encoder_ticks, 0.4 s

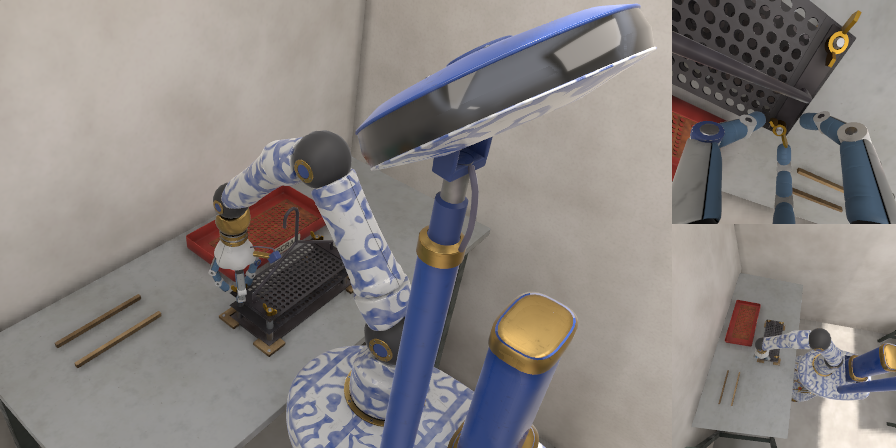R joints -5 27 -7 111 2 42 -92, 488 -9 103, 0 -3 -100, 1 100 -3, 43, tips 0 -32 146, 25 15 146, -24 14 147. Torso joints 527. Base. Camera -316 699 1130, 48 -63 -61, -76 -64 7
1990,2356,1974,3312,2072,2528,1005,43,0,-32,146,25,15,146,-24,14,147,527,0,0,2048

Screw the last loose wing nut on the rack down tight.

2017,2354,1983,3317,2089,2521,974,35,0,-30,146,21,12,145,-18,11,146,527,0,0,2048
